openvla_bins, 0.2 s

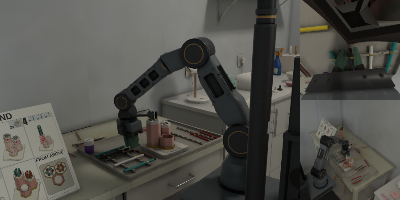R -72 174 1304, 11 94 32, 67 17 -72, 20. Base. Camera 537, -2 -97 -25

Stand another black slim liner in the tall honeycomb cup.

128 138 130 128 128 128 54 128 128 128
